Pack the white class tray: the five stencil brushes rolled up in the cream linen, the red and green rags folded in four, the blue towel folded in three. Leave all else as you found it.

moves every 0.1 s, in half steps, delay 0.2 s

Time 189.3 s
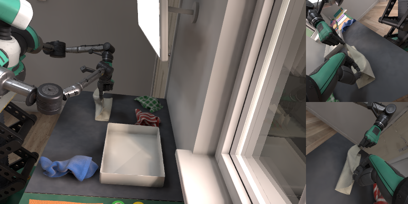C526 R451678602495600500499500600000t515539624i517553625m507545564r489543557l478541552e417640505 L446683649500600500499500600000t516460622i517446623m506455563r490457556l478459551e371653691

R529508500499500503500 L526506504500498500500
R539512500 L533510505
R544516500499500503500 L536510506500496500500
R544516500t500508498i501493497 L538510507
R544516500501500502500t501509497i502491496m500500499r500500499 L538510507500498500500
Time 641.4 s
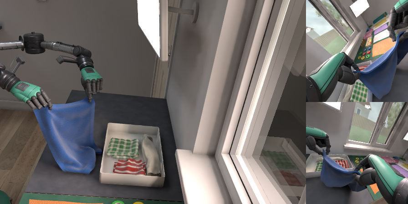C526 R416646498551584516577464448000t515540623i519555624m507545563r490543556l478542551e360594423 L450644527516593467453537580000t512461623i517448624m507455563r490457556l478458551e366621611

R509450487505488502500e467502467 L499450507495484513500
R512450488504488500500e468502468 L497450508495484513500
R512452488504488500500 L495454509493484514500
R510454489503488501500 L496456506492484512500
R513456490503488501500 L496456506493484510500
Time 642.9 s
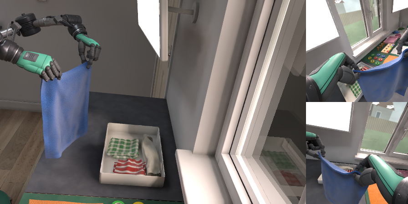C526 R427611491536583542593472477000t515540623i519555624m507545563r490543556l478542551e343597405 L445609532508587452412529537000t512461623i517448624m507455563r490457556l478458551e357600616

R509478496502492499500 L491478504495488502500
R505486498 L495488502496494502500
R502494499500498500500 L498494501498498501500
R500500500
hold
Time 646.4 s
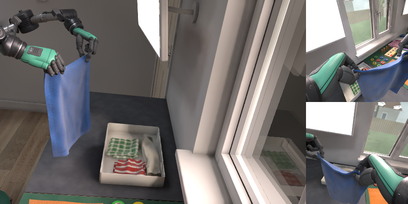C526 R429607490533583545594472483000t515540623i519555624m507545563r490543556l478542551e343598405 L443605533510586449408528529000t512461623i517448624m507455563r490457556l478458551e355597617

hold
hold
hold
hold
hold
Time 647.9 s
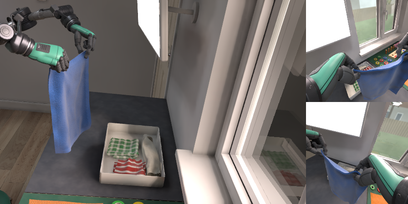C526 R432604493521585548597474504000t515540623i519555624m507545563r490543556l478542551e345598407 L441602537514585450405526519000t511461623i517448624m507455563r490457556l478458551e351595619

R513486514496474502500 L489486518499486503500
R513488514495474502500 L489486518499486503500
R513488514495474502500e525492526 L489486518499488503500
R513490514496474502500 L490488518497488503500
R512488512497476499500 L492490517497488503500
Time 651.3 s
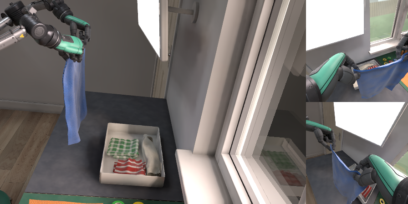C526 R438598501496589545584479550000t515540623i519555624m507545563r490543556l478542551e360598420 L436596547521585451402521495000t511461623i517448624m507455563r490457556l478458551e343590623

R504502498498500501500 L504502498498500501500 B517496500
L506504499 B522495500
B527494500
B531494500
B533493500
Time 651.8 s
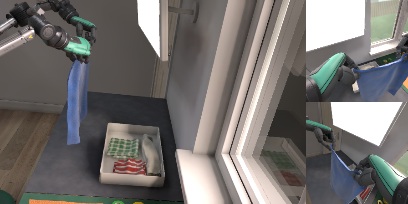C526 R446598499495589545584479550000t515540623i519555624m507545563r490543556l478542551e366597418 L444596545520585451402521495000t511461623i517448624m507455563r490457556l478458551e350590622

B534492500
B535492501
B535493501
B533493500
B529493500
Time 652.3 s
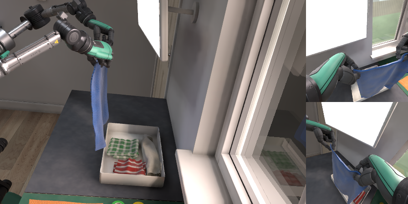C526 R464598496495589545584479550000t515540623i519555624m507545563r490543556l478542551e384597415 L463596542520585451402521495000t511461623i517448624m507455563r490457556l478458551e368590619

B525494500
B520496500
B514497500
B507498500
R494496501
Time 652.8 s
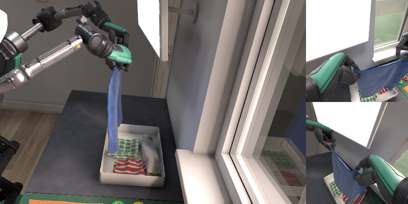C526 R478598494495589545584479550000t515540623i519555624m507545563r490543556l478542551e399597413 L477597539520585451402521495000t511461623i517448624m507455563r490457556l478458551e382590616

hold
hold
hold
hold
hold
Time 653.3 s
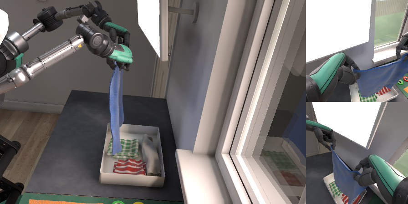C526 R479598494495589545584479550000t515540623i519555624m507545563r490543556l478542551e401597412 L477596539521585451402521495000t511461623i517448624m507455563r490457556l478458551e384590616

hold
hold
hold
R500500500 L500500500
hold
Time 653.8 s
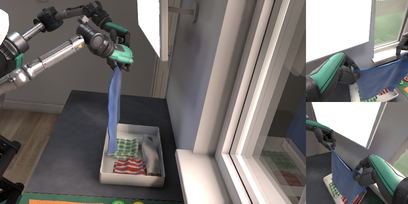C526 R479598494495589545584479550000t515540623i519555624m507545563r490543556l478542551e401597412 L478596539520585451402521495000t511461623i517448624m507455563r490457556l478458551e384590616

hold
hold
hold
hold
hold
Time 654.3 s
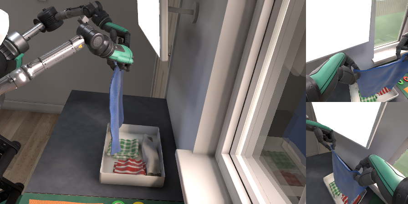C526 R479598494495589545584479550000t515540623i519555624m507545563r490543556l478542551e401597412 L478596539520585451402521495000t511461623i517448624m507455563r490457556l478458551e384591616

hold
hold
hold
hold
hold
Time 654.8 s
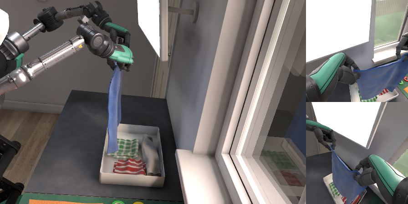C526 R479598494495589545584479550000t515540623i519555624m507545563r490543556l478542551e401597412 L478596539520585451402521495000t511461623i517448624m507455563r490457556l478458551e384591616

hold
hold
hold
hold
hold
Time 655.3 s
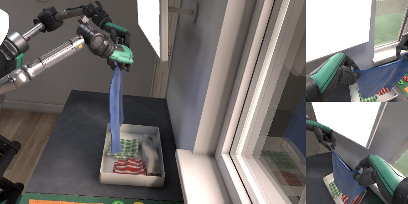C526 R479598494495589545584479550000t515540623i519555624m507545563r490543556l478542551e401597412 L478596539520585451402521495000t511461623i517448624m507455563r490457556l478458551e384591616

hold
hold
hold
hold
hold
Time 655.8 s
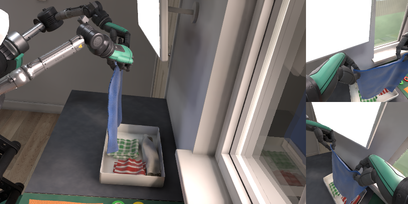C526 R479598494495589545584479550000t515540623i519555624m507545563r490543556l478542551e401597412 L478596539520585451402521495000t511461623i517448624m507455563r490457556l478458551e384591616

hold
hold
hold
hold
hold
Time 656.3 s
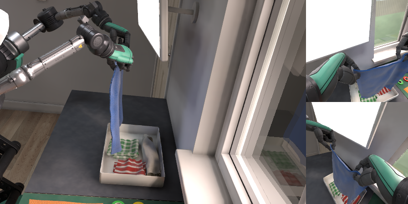C526 R479598494495589545584479550000t515540623i519555624m507545563r490543556l478542551e401597412 L478596539520585451402521495000t511461623i517448624m507455563r490457556l478458551e384591616

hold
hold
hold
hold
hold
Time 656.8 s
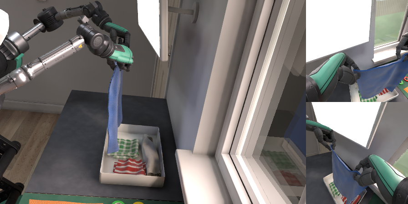C526 R479598494495589545584479550000t515540623i519555624m507545563r490543556l478542551e401597412 L478596539520585451402521495000t511461623i517448624m507455563r490457556l478458551e384591616

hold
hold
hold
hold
R498506501 L498506501
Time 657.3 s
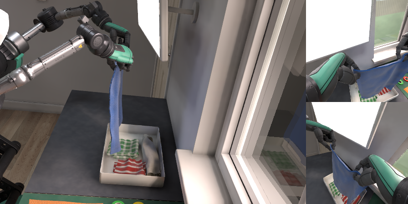C526 R479598494495589545584479550000t515540623i519555624m507545563r490543556l478542551e401597412 L478596539520585451402521495000t511461623i517448624m507455563r490457556l478458551e384591616

R498516501 L498516501
R497522499499500503500 L498522501501500502500
R497524499 L498524501
R497526499 L496526502499500503500
R497528499498500501500 L496528500499500503500
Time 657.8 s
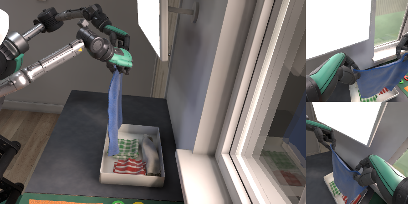C526 R478602494494589544584480550000t515540623i519555624m507545563r490543556l478542551e401599411 L477600539520585451402520495000t511461623i517448624m507455563r490457556l478458551e384592617

R497528499 L496528502
R498528501499500503500 L498528501501500502500
R498526501 L498528501
R497526499 L497526499501500502500
R497524499 L498524501
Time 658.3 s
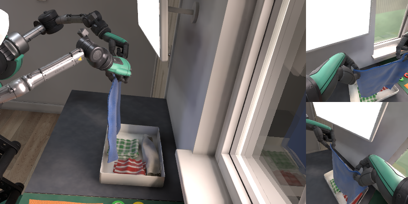C526 R478610494493590544585482550000t515540623i519555624m507545563r490543556l478542551e401602409 L477608539518585451402518495000t511461623i517448624m507455563r490457556l478458551e384594619

R499522498498500501500 L498522501e495502504
R500520500e496502495 L500520500
R503518501e499502498 L503518501
R506514499e499504498 L505516502
R509514500e503506501 L507516501
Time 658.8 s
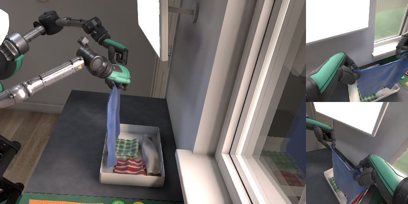C526 R478616494493590543585483550000t515540623i519555624m507545563r490543556l478542551e400604408 L477614539518585451402518495000t511461623i517448624m507455563r490457556l478458551e383596620

R511514499e503506501 L510514502
R512514501e507504506 L512514501
R513510500e504502505 L513510500
R515512500 L516512501
R518510501 L518508501
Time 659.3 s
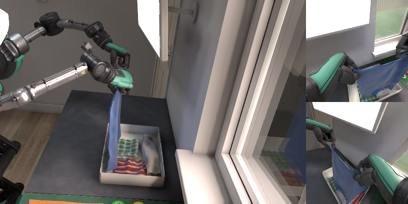C526 R481620494493590543585483550000t515540623i519555624m507545563r490543556l478542551e401605408 L479619540518585451402518495000t511461623i517448624m507455563r490457556l478458551e385597620

R521512502 L521512502
R522510501 L522510501
R522512501 L521510502
R522514501 L521512502
R522514499 L521514502
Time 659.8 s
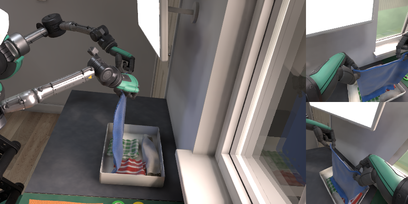C526 R486623494493590543585483551000t515540623i519555624m507545563r490543556l478542551e404606411 L485622540518585451402518495000t511461623i517448624m507455563r490457556l478458551e388598618

R520514500 L521516502
R522516501 L522516501
R522518501 L522518501
R521518502 L521518502
R520518500 L519516502
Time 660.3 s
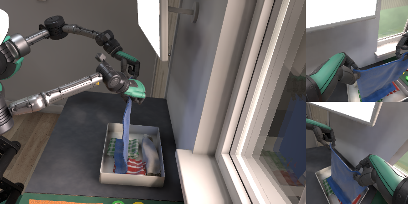C526 R492628494493590543585483551000t515540623i519555624m507545563r490543556l478542551e407609415 L491626540518585451402518495000t511461623i517448624m507455563r490457556l478458551e391600615

R518516501 L519516502
R515514500 L516514501
R513512499 L512510501
R506506499 L506504499
hold
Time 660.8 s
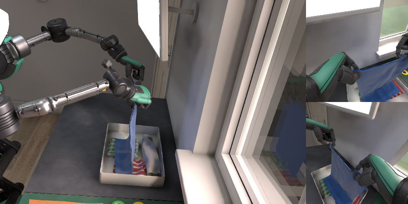C526 R497632495493590543585483551000t515540623i519555624m507545563r490543556l478542551e410611418 L496631540517585451402517495000t511461623i517448624m507455563r490457556l478458551e395602613

hold
hold
R500498500
hold
L499500503
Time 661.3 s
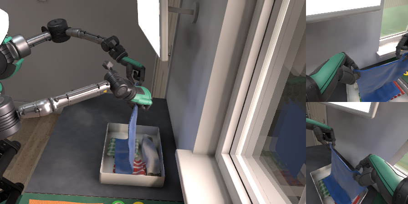C526 R498633495493590543585483550000t515540623i519555624m507545563r490543556l478542551e411612418 L497631540518585451402518495000t511461623i517448624m507455563r490457556l478458551e395602613

hold
hold
hold
hold
hold
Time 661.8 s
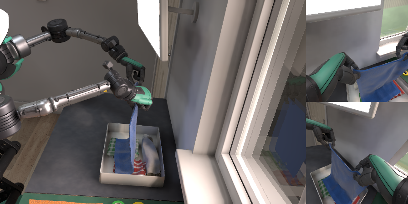C526 R498633495493590543585483550000t515540623i519555624m507545563r490543556l478542551e411612419 L497631540518585451402518495000t511461623i517448624m507455563r490457556l478458551e395602613

hold
hold
hold
hold
hold
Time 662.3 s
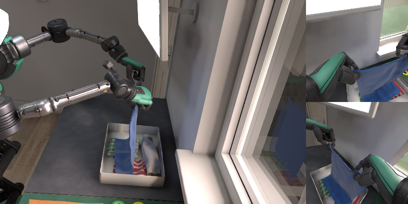C526 R498633495493590543585483550000t515540623i519555624m507545563r490543556l478542551e411612419 L497631540518585451402518495000t511461623i517448624m507455563r490457556l478458551e395602613

R506506499 L505504502
R513512500500498500500 L512510501500498500500e504498494
R520516500e510504517 L516516501e505500491
R523518498500498500500 L518518501500498500500e509504491
R524516500500496500500 L518518501500496500500e511506491
R522522501 L516520501e510502489
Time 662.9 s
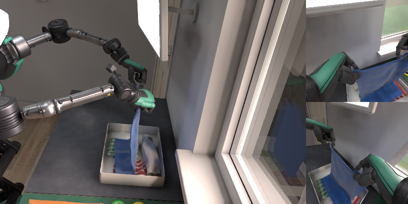C526 R501636495492590543584483551000t515540623i519555624m507545563r490543556l478542551e412613421 L500634541518585451402518494000t511461623i517448624m507455563r490457556l478458551e396602612

R521522502500498500500 L516520501500498500500e509506491
R520520500500498500500 L516518501500498500500
R515518500 L512518501500498500500
R507522501 L505520502
R502520499 L498520501
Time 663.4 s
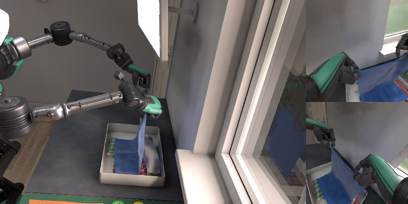C526 R507641495491590543583483554000t515540623i519555624m507545563r490543556l478542551e416616427 L504639541519585451402517492000t511461623i517448624m507455563r490457556l478458551e399604609

R495518498 L493520499
R490520498 L491520500
R488520499 L487520500
R485520500 L485520500
R482518499 L483520501
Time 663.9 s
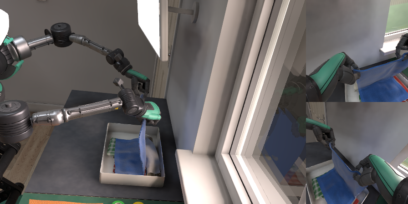C526 R507647495491590543583483554000t515540623i519555624m507545563r490543556l478542551e416618427 L504645541519585451402517492000t511461623i517448624m507455563r490457556l478458551e400606610

R481518498500498500500 L480520500
R481518498 L480518500e492498510
R482516499 L482516499e493496508
R482514499 L482514499
R479516498500500500500 L479516498
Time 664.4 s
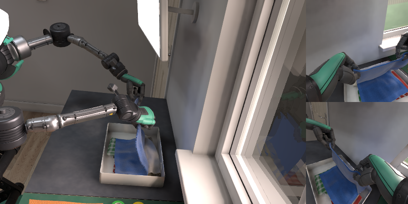C526 R502652495491590543582483554000t515540623i519555624m507545563r490543556l478542551e414621421 L499651541519585451402517491000t511461623i517448624m507455563r490457556l478458551e397607613

R479514498 L478516499
R478514499 L478514499
R478512499e486496480 L478512499
R478512499 L478512499
R477512497 L476514500
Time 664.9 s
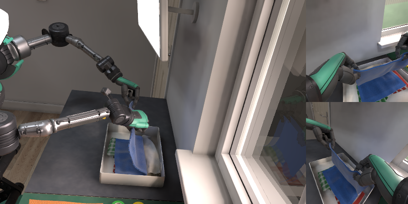C526 R497657495491590543582483554000t515540623i519555624m507545563r490543556l478542551e411622416 L494655540520585451402518491000t511461623i517448624m507455563r490457556l478458551e395608615

R478512499 L478514499
R479514498 L478514499e493500508
R479514498 L479514498
R481516498 L482516499
R484516499 L483518501
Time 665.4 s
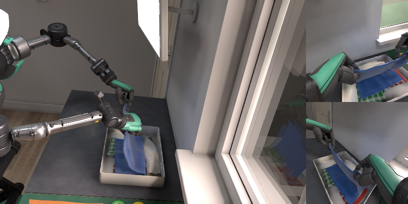C526 R490661494491590543582483554000t515540623i519555624m507545563r490543556l478542551e407622411 L487659540520585452402518491000t511461623i517448624m507455563r490457556l478458551e392609619

R485518500 L485518500
R485520500 L484520499
R485522500 L485520500
R486522498 L485522500
R486520498 L487522500
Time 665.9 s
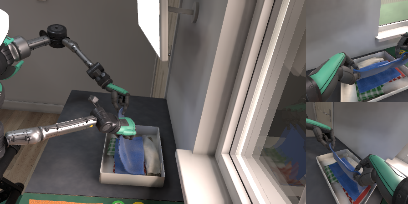C526 R487666494491590543582483554000t515540623i519555624m507545563r490543556l478542551e405623408 L483664540520585451402518491000t511461623i517448624m507455563r490457556l478458551e391612620

R488520499 L488520499
R489520501 L488520499
R491516500e496498495 L489516501
R493512499 L492514502
R496506500
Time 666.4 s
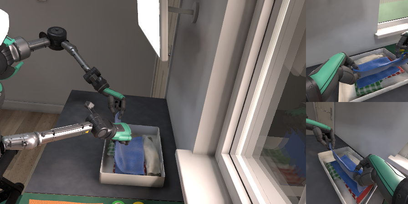C526 R483672494490590543582483554000t515540623i519555624m507545563r490543556l478542551e404626406 L480670540520585452402518491000t511461623i517448624m507455563r490457556l478458551e390615622

L497502499
Le501492497
hold
hold
hold
